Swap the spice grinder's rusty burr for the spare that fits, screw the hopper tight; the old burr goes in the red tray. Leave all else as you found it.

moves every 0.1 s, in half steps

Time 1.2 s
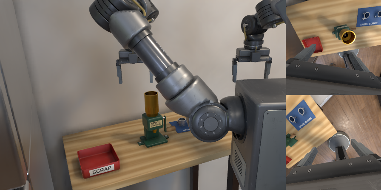C520 R600583494500600500600500495110e648497443 L488577490500600500600500495110e480505426

hold
B500500495
B500500482
R503500499 L502500501 B500500465
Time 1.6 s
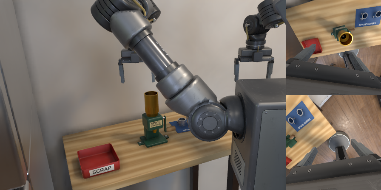C520 R604583494500600500600500491110e649497442 L491577493500600500600500491110e481505429

R506500501 L505498503 B500500450
L507498504 B500500439
B500500435
L503500499 B500500435
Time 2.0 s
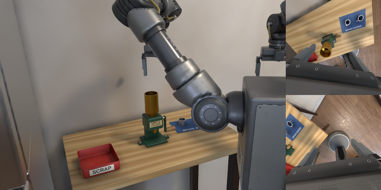C520 R626583491500600500596500473110e659497433 L515577512500600500596500473110e492504449

B500500440
B500500451
B500500466
L497500498 B500500482
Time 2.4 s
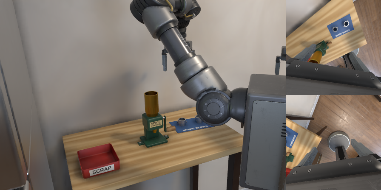C520 R641583487500600500592500460110e667497423 L534577523500600500592500460110e504504465

R496500500
L494500499
hold
hold
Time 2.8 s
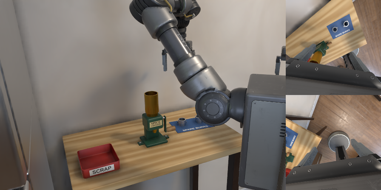C520 R640583487500600500592500460110e667497423 L533577523500600500592500460110e504505466

hold
L496500495500516500500
L487500490500536500500
L476500483500566500500
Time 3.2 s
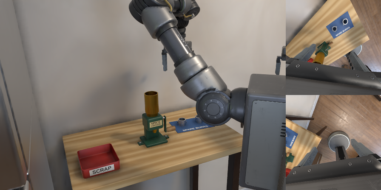C520 R640583487500600500592500460110e667497423 L532577521500600500584500445110e503504465

L468498476500592500500
L462498470500610500500
L459498468500620500500
L459500468500622500500
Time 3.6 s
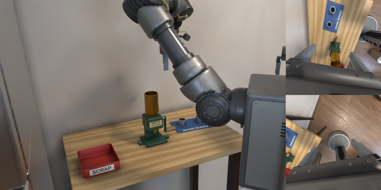C520 R640583487500600500592500460110e667497423 L524577515501600500521500402110e499503457

L459500468499622502500
L461502469499622502500
L462502470500620500500
L461504471500622500500e476506466
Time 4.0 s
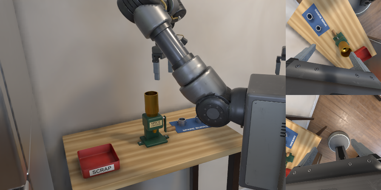C520 R640583487500600500592500460110e667497423 L516577509500600500439500420110e496502449

L461506471500622500500e473510472
L463510472500622500500e477508472
L466512475500622500475
L470514477500622500500
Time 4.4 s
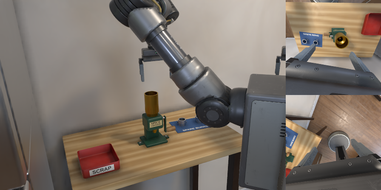C520 R640583487500600500592500460110e667497423 L508580504501600500400501495106e492503442

L471516478500622500500e477514481
L475522480499622502500e471520487
L476530483500624500500
L482538487500622500500
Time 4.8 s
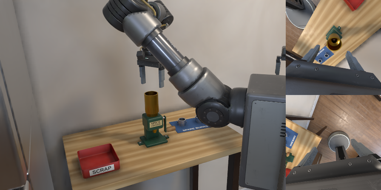C520 R640583487500600500592500460110e667497423 L504584500500600500424500565085e487506439

L489546491500622500500
L496554495500622500500
L499560497500620500500
L500562500500616500500
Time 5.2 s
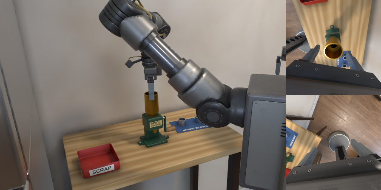C520 R640583487500600500592500460110e667497423 L502597499500600500510500600085e483510440

L500558500500608500500
L500542500500582500500
L501526498500554500500
L501510498500526500500
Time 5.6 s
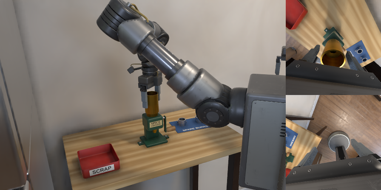C520 R640583487500600500592500460110e667497423 L502604499500600500558500581085e481513443

hold
L500500500
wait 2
L500500500
L500500500502500501463
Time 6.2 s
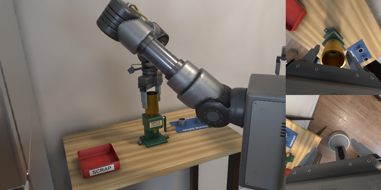C520 R640583487500600500592500460110e667497423 L502605499500600500559500581085e481513443

hold
hold
hold
hold
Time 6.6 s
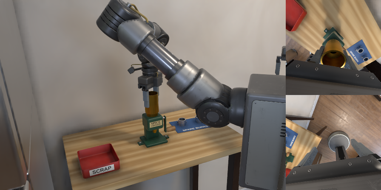C520 R640583487500600500592500460110e667497423 L502605499500600500559500581057e481513443

hold
L500500500500498500500
L500500500500488500500
L500500500500474500500
L500500500500454500500
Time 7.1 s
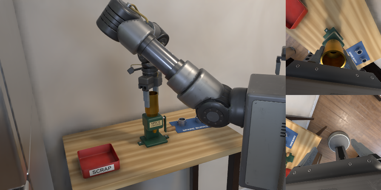C520 R640583487500600500592500460110e667497423 L502605499500600500552500586057e481513443

L500500500500436500500
L500500500500410500500
L500500500500392500505
L500500500500382500500
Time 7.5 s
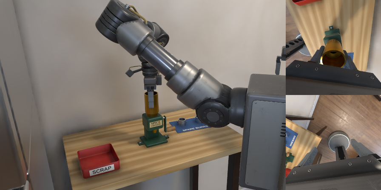C520 R640583487500600500592500460110e667497423 L502605499500600500495500600057e480515443

L500500500501380498500
L500500500500376500500
L500500500502378501500
L500500500502378501500
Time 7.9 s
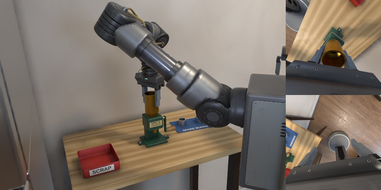C520 R640583487500600500592500460110e667497423 L502605499500600500422500562057e478517444

L500500500502378501500
L500500500502378501500
L500500500502380501500
L500500500502378501500
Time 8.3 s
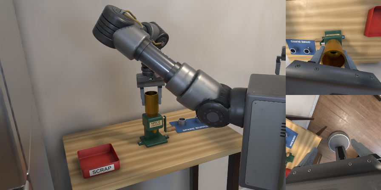C520 R640583487500600500592500460110e667497423 L502604499500600500402500481057e477519444

L500500500502378501500
L500500500502378501500
L500500500502378501500
L500500500502378501500e513484498
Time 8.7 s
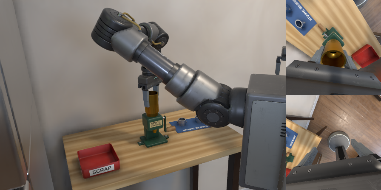C520 R640583487500600500592500460110e667497423 L502604499500600500450500413057e475520444

L500500500500378500500e518476497
L500500500500378500500
L500500500500380500500
L500500500500380500500
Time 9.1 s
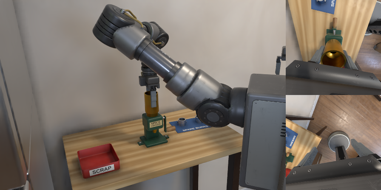C520 R640583487500600500592500460110e667497423 L502604499500600500533500406057e477518444

L500500500500378500500
L500500500500376500500
L500500500500378500500
L500500500500378500500e511486497
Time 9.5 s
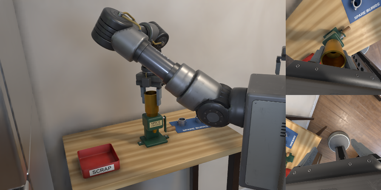C520 R640583487500600500592500460110e667497423 L502604499500600500593500464057e475520444

L500500500500382500500e517478496
L500500500500392500500
L500500500500410500510
L500500500500446500500
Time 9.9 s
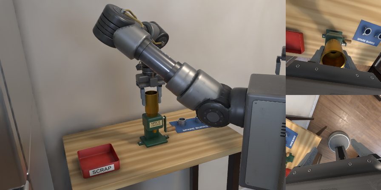C520 R640583487500600500592500460110e667497423 L502604499500600500593500538057e477518444

hold
hold
L501498498500500500500
hold
L500500500
